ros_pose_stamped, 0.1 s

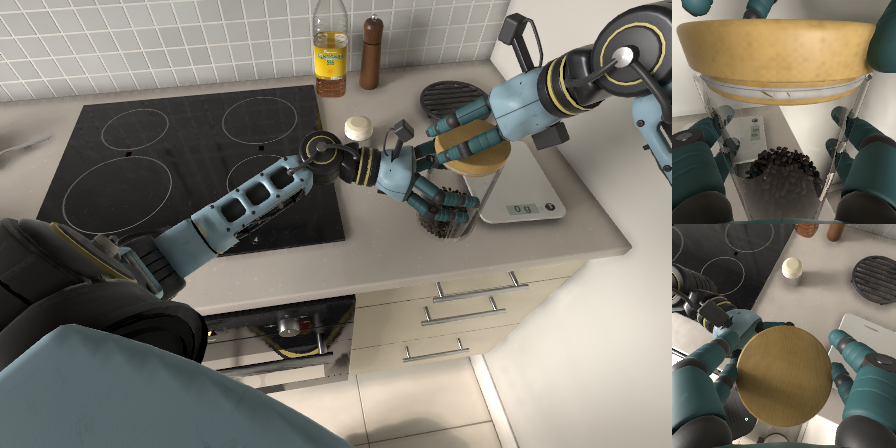R 544 134 1146, 22 57 -79, 93 -36 0, 84, tips 19 -50 131, 19 50 131, -19 55 130, -19 -55 130. L 541 117 1054, 49 -86 -12, -87 -49 0, 92, tips 19 53 132, 19 -55 132, -19 -55 132, -19 53 132. Camera 115 45 1470, 48 35 -80, 59 -81 0
right_pose: {position: {x: 0.5438, y: 0.1341, z: 1.1464}, orientation: {x: -0.781, y: -0.533, z: -0.267, w: 0.185}}
right_gripper: {position: 0.0843}
right_thumb: {thumb_x: 0.0186, thumb_y: -0.0502, thumb_z: 0.1314}
right_index: {index_x: 0.0186, index_y: 0.0503, index_z: 0.1315}
right_middle: {middle_x: -0.0186, middle_y: 0.0548, middle_z: 0.1305}
right_ring: {ring_x: -0.0186, ring_y: -0.0546, ring_z: 0.1303}
left_pose: {position: {x: 0.5413, y: 0.1165, z: 1.0535}, orientation: {x: 0.645, y: -0.378, z: 0.574, w: 0.334}}
left_gripper: {position: 0.0917}
left_thumb: {thumb_x: 0.0186, thumb_y: 0.0527, thumb_z: 0.1315}
left_index: {index_x: 0.0186, index_y: -0.0552, index_z: 0.1316}
left_middle: {middle_x: -0.0186, middle_y: -0.0550, middle_z: 0.1319}
left_ring: {ring_x: -0.0186, ring_y: 0.0527, ring_z: 0.1316}

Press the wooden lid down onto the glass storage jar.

right_pose: {position: {x: 0.5435, y: 0.1342, z: 1.1387}, orientation: {x: -0.781, y: -0.533, z: -0.267, w: 0.185}}
right_gripper: {position: 0.0845}
right_thumb: {thumb_x: 0.0186, thumb_y: -0.0502, thumb_z: 0.1312}
right_index: {index_x: 0.0186, index_y: 0.0507, index_z: 0.1314}
right_middle: {middle_x: -0.0186, middle_y: 0.0226, middle_z: 0.1295}
right_ring: {ring_x: -0.0186, ring_y: -0.0236, ring_z: 0.1303}
left_pose: {position: {x: 0.5410, y: 0.1165, z: 1.0546}, orientation: {x: 0.645, y: -0.378, z: 0.574, w: 0.334}}
left_gripper: {position: 0.0770}
left_thumb: {thumb_x: 0.0186, thumb_y: 0.0178, thumb_z: 0.1298}
left_index: {index_x: 0.0186, index_y: 0.0027, index_z: 0.1226}
left_middle: {middle_x: -0.0186, middle_y: 0.0029, middle_z: 0.1229}
left_ring: {ring_x: -0.0186, ring_y: -0.0029, ring_z: 0.1214}
